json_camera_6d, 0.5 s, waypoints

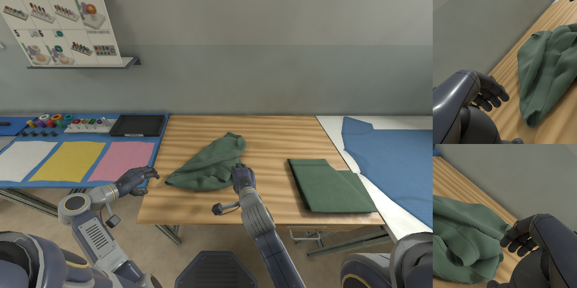R 78 145 626, -3 28 96, -6 -96 28, 50, tips 15 14 124, 21 79 125, 4 80 125, -12 80 121, -28 82 110. L -266 163 626, 25 34 91, -53 83 -17, 55, tips 15 -12 124, 21 -82 125, 4 -82 125, -13 -82 122, -28 -84 109. Base. Head 0 49. Camera 806, 0 -66 -75
{"right": {"position": [0.078, 0.145, 0.626], "rotation": [-0.997, 0.054, -0.046, -0.065, -0.959, 0.278], "gripper": 0.050, "thumb": [0.015, 0.014, 0.124], "index": [0.021, 0.079, 0.125], "middle": [0.004, 0.080, 0.125], "ring": [-0.012, 0.080, 0.121], "little": [-0.028, 0.082, 0.110]}, "left": {"position": [-0.266, 0.163, 0.626], "rotation": [0.808, 0.444, -0.387, -0.534, 0.829, -0.165], "gripper": 0.055, "thumb": [0.015, -0.012, 0.124], "index": [0.021, -0.082, 0.125], "middle": [0.004, -0.082, 0.125], "ring": [-0.013, -0.082, 0.122], "little": [-0.028, -0.084, 0.109]}, "base": [0.000, 0.000, 0.000], "head": [0.002, 0.852]}

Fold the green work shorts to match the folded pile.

{"right": {"position": [0.078, 0.145, 0.626], "rotation": [-0.997, 0.054, -0.046, -0.065, -0.959, 0.277], "gripper": 0.050, "thumb": [0.015, 0.014, 0.124], "index": [0.021, 0.079, 0.125], "middle": [0.004, 0.080, 0.125], "ring": [-0.012, 0.080, 0.121], "little": [-0.028, 0.082, 0.110]}, "left": {"position": [-0.217, 0.154, 0.719], "rotation": [0.962, 0.205, -0.181, -0.193, 0.978, 0.082], "gripper": 0.055, "thumb": [0.015, -0.012, 0.124], "index": [0.021, -0.082, 0.125], "middle": [0.004, -0.082, 0.125], "ring": [-0.013, -0.082, 0.122], "little": [-0.028, -0.084, 0.109]}, "base": [0.000, 0.000, 0.000], "head": [0.001, 0.852]}
